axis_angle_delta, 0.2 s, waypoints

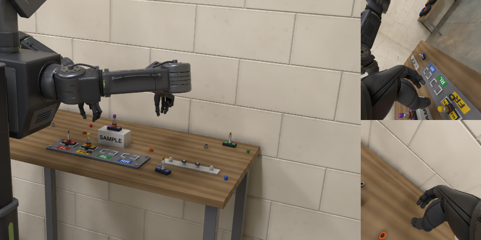R 569 -285 1015, -1 1 -100, 100 -9 -1, 29, tips 12 19 104, 20 60 105, 6 60 105, -8 33 56, -18 33 50. L 374 -79 1013, 19 1 -98, -1 100 0, 29, tips 12 -19 105, 20 -60 106, 5 -61 105, -8 -34 55, -18 -33 50. Base. Camera -1048 -973 1567, 89 33 -31, 37 -93 5

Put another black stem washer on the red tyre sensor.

right position: 6.3 -10.4 0.0; rotation: -0.05 -0.01 -1.00 16.2; gripper: 2.8; thumb: 0.0 0.0 0.0; index: 0.0 0.0 0.0; middle: 0.0 0.0 0.0; ring: 0.0 0.0 0.0; little: 0.0 0.0 0.0
left position: 0.0 -0.2 -0.1; rotation: 0.10 0.11 -0.99 0.5; gripper: 3.0; thumb: 0.0 -0.1 0.0; index: -0.1 0.1 -0.1; middle: 0.0 -0.1 0.0; ring: 0.0 0.0 0.0; little: -0.1 0.0 0.0
base: 0.0 0.0 0.0
